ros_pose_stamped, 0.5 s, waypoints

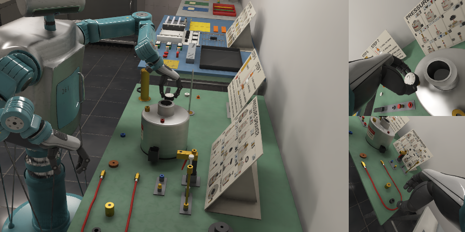R 329 -416 237, 0 0 -100, 87 50 0, 40, tips 15 19 124, 21 74 125, 4 74 125. L 504 199 213, 0 0 -100, -92 -40 0, 37, tips 15 -20 125, 24 -73 126, 6 -71 126. Base. Camera 723 -1173 868, -12 87 -48, 98 17 6
right_pose: {position: {x: 0.3293, y: -0.4160, z: 0.2368}, orientation: {x: 0.500, y: 0.866, z: 0.000, w: 0.000}}
right_gripper: {position: 0.0398}
right_thumb: {thumb_x: 0.0152, thumb_y: 0.0194, thumb_z: 0.1245}
right_index: {index_x: 0.0210, index_y: 0.0739, index_z: 0.1253}
right_middle: {middle_x: 0.0042, middle_y: 0.0745, middle_z: 0.1251}
left_pose: {position: {x: 0.5044, y: 0.1990, z: 0.2133}, orientation: {x: -0.836, y: 0.549, z: 0.001, w: 0.001}}
left_gripper: {position: 0.0373}
left_thumb: {thumb_x: 0.0152, thumb_y: -0.0197, thumb_z: 0.1249}
left_index: {index_x: 0.0237, index_y: -0.0726, index_z: 0.1258}
left_middle: {middle_x: 0.0064, middle_y: -0.0712, middle_z: 0.1265}
base: {forward: 0.0000, left: 0.0000, turn_left: 0.000}

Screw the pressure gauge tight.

right_pose: {position: {x: 0.3295, y: -0.4165, z: 0.2373}, orientation: {x: 0.500, y: 0.866, z: 0.000, w: 0.000}}
right_gripper: {position: 0.0395}
right_thumb: {thumb_x: 0.0152, thumb_y: 0.0197, thumb_z: 0.1244}
right_index: {index_x: 0.0210, index_y: 0.0738, index_z: 0.1253}
right_middle: {middle_x: 0.0041, middle_y: 0.0754, middle_z: 0.1253}
left_pose: {position: {x: 0.5039, y: 0.1992, z: 0.2128}, orientation: {x: -0.543, y: 0.840, z: 0.003, w: 0.000}}
left_gripper: {position: 0.0206}
left_thumb: {thumb_x: 0.0163, thumb_y: -0.0314, thumb_z: 0.1224}
left_index: {index_x: 0.0237, index_y: -0.0680, index_z: 0.1243}
left_middle: {middle_x: 0.0064, middle_y: -0.0668, middle_z: 0.1239}
base: {forward: -0.0001, left: 0.0007, turn_left: 0.000}
